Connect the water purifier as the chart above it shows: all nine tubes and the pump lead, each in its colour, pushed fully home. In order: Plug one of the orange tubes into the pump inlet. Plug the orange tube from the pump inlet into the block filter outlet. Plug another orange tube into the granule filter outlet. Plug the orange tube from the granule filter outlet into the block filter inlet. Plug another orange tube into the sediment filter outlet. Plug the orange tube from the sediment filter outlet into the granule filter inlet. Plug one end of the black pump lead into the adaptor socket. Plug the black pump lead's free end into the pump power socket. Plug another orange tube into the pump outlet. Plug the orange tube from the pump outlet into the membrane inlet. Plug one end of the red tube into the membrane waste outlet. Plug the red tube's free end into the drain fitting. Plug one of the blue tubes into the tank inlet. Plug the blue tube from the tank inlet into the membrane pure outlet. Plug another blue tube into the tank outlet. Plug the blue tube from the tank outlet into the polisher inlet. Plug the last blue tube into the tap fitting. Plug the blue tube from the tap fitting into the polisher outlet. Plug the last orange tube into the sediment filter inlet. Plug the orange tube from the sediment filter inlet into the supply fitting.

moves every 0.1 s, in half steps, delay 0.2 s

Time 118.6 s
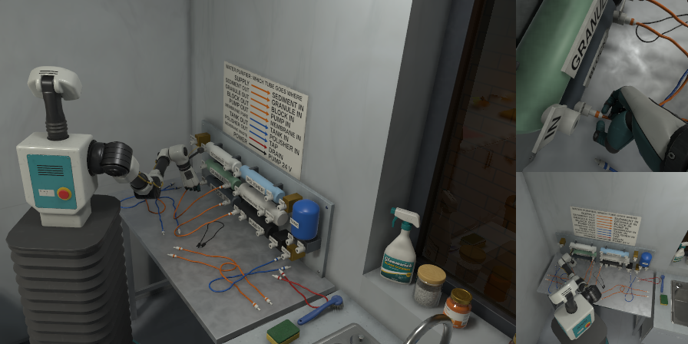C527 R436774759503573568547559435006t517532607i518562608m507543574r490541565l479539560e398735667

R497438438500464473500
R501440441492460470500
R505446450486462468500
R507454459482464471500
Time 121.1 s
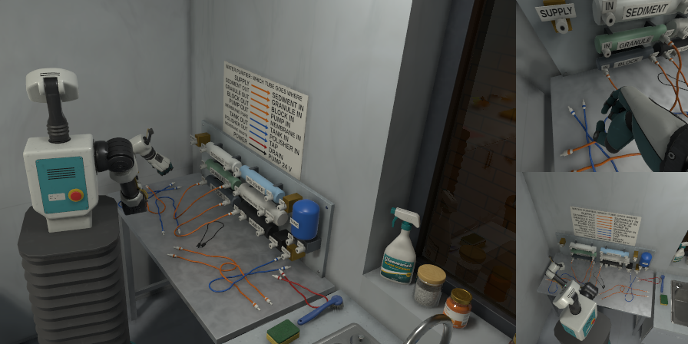C527 R384754758478584550597524502006t517532607i518562608m507543574r490540566l479539560e382746663

B495498539
B497499524
B499499510
hold
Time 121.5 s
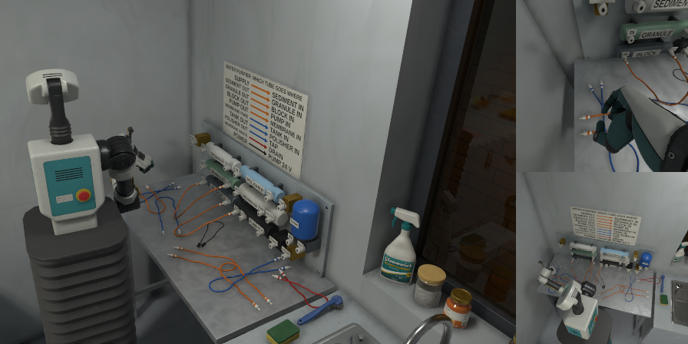C527 R368754759473584548596524513006t517532607i518562608m507543574r490540566l479539560e376746665

hold
hold
hold
R506510499501494494500
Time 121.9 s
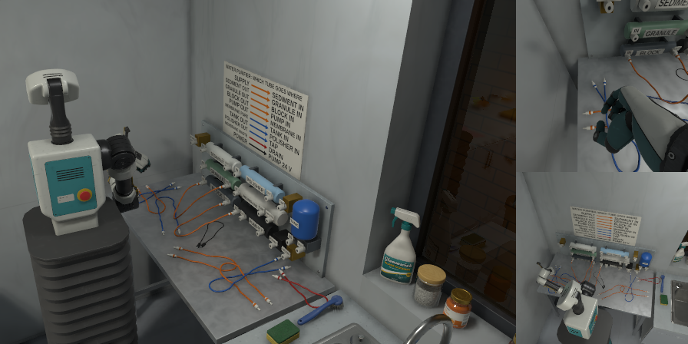C527 R367755760472584547596524514006t517532607i518562608m507543574r490540566l479539560e376746665

R514526501503486488500
R525546506502480482500
R533560509501478478500
R533566509499480477500
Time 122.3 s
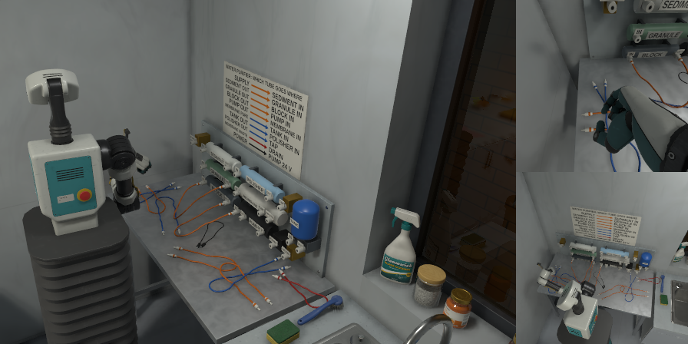C527 R369759760474585546596518521006t517532607i518562608m507543574r490540566l479539560e380748662

R529562506498480479500
R521548505497484485500
R512536501496490489500
R506522499497494493500
